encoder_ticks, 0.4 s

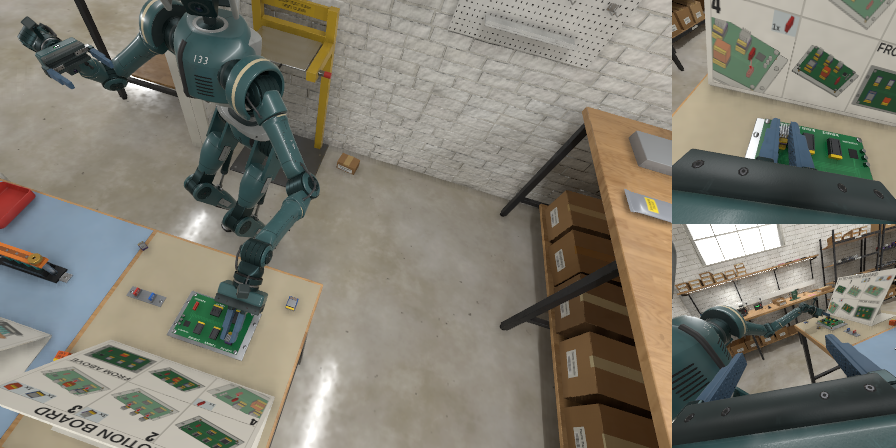R joints 39 32 -7 115 -58 79 -32, 369 -96 277, -15 99 -7, 99 15 -4, 110. L joints 17 54 11 77 -139 50 8, 554 653 50, 77 34 -54, 41 -91 0, 13. Torso joints 358. Base. Camera 618 903 888, -49 -27 -83, -64 75 13
2489,2408,1965,3362,1387,2948,1687,110,2240,2663,2169,2927,463,2621,2144,13,358,0,0,2048

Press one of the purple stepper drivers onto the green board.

2493,2406,1960,3359,1384,2948,1688,110,2232,2651,2164,2905,466,2593,2131,0,358,0,0,2048
